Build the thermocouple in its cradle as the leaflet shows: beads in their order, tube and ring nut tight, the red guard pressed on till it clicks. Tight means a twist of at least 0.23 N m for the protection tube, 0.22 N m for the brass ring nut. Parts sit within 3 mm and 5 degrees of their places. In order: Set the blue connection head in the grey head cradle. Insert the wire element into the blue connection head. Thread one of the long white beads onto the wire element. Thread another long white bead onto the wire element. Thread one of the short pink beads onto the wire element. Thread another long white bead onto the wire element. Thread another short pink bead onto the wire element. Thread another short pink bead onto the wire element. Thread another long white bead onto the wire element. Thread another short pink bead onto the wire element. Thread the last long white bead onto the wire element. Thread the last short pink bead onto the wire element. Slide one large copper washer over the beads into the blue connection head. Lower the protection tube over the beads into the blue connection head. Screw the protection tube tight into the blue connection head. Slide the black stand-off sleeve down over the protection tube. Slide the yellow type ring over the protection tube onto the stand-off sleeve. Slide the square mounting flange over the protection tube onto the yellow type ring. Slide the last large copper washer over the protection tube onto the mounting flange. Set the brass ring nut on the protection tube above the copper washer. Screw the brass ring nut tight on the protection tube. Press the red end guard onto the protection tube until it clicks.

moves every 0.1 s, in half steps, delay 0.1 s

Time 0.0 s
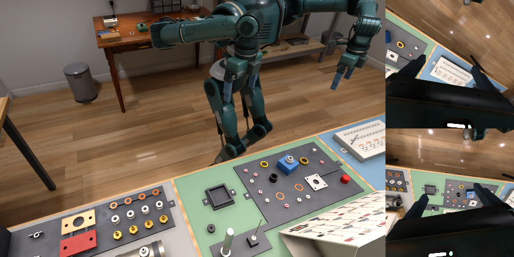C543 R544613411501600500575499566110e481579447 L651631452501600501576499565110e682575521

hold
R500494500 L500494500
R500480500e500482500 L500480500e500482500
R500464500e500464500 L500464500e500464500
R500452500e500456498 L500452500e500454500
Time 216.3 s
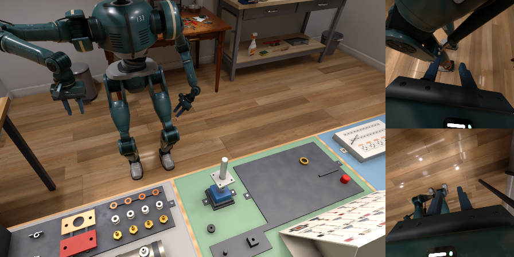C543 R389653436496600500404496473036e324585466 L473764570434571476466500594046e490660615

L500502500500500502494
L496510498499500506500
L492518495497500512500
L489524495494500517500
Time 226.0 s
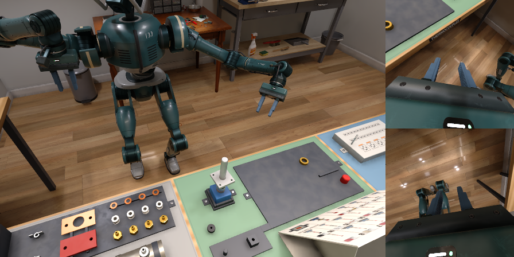C543 R400617422496600499404496472036e338582458 L585672452457567439418500558044e560651544

B558518500
B562519500
B564520501
B566521501
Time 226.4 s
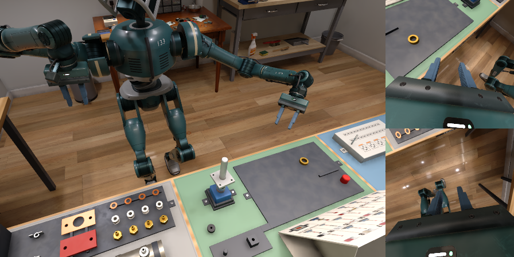C543 R417617400496600499404496472036e353582437 L601672430457567439418500558044e575651523

B567521500
B567521500
B565520500
B561519500
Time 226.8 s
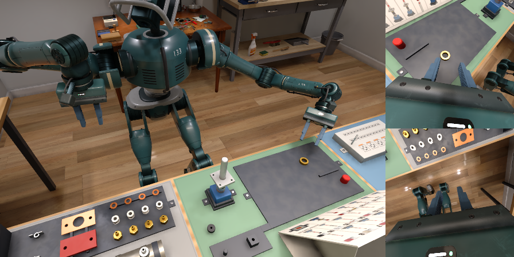C543 R435617376496600500404496472036e372582413 L620672406457567439418500558044e594651499

B557518500
B553517500
B548515500
B540512500
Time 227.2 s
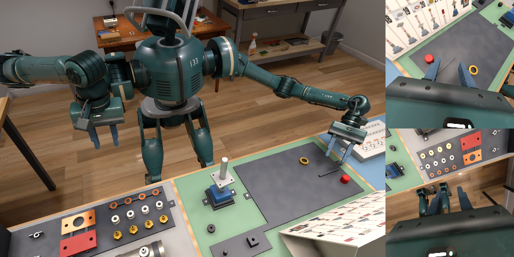C543 R451617355496600500404496472036e388582392 L635672386457567439418500558044e610651478

B533510500
B525508500
B517506500
B509503500
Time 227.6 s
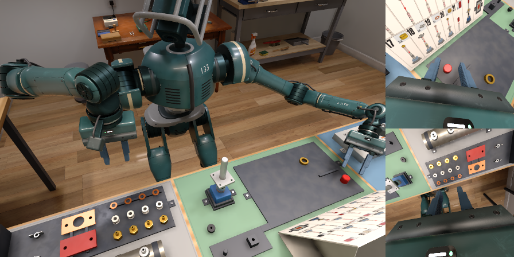C543 R459617344496600500404496472036e397582379 L644672375457567439418500558044e620651465

hold
hold
hold
hold
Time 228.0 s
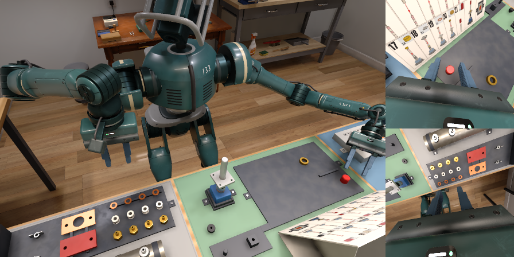C543 R460617343496600500404496472036e399582377 L644672374457567439418500558044e621651463

L500504500500500500494
L494518503
L487534507500500500494
L489540507
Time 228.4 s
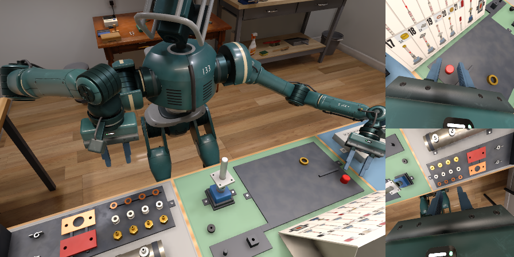C543 R460617343496600500404496472036e399582377 L643675374457567439418500558036e621652464

L493534505
L496526502
L498520500
L500512500
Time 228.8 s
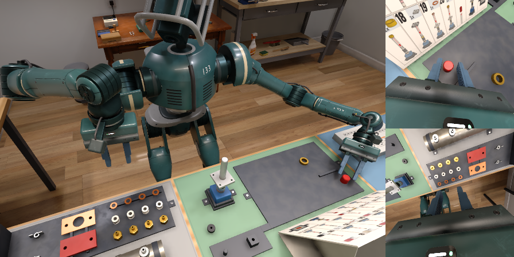C543 R460617343496600500404496472036e399582377 L642681375457567439418500558036e619655467

L502506500
hold
L500500500
L500500500500500500483
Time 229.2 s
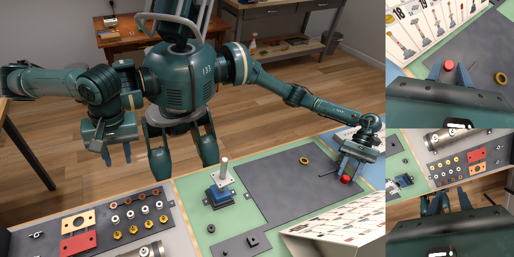C543 R460617343496600500404496472036e399582377 L642683375457567439418500558036e619655466

hold
hold
hold
hold
L500500500500500500493
L500500500500500500504
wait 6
L498500502
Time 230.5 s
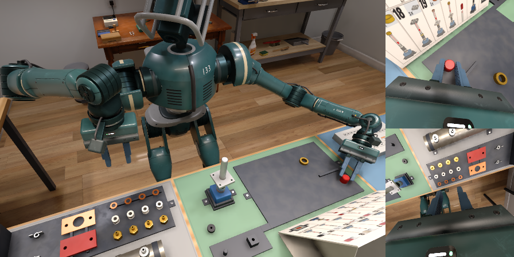C543 R460617343496600500404496472036e399582377 L642683375457567439418500558025e619655466

hold
hold
hold
L500480500
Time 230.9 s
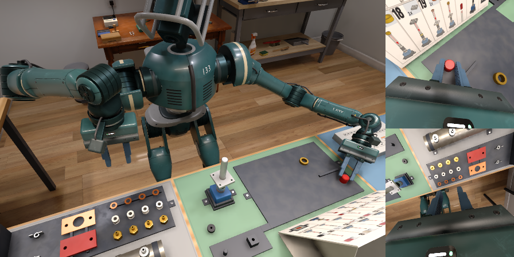C543 R460617343496600500404496472036e399582377 L642683375457567439418500558025e619655467

L498456504
L488434519
L476428538e507484543
L459452564e491510563
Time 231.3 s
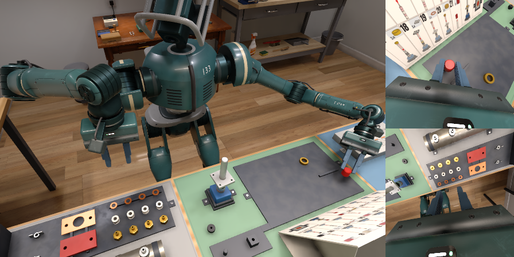C543 R460617343496600500404496472036e399582377 L640672378457567439418500557025e621653469

L449486583e475526584
L443504594500502502500e464532593
L441508594e456532588
L441510594e449534583
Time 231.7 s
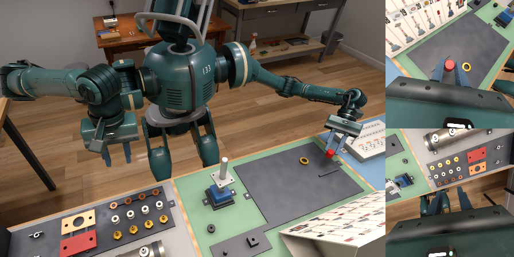C543 R460617343496600500404496472036e399582377 L630668396457566439418500557025e616656486

L443510596e439536576
L443512596
L443514596
L441520594502502500500
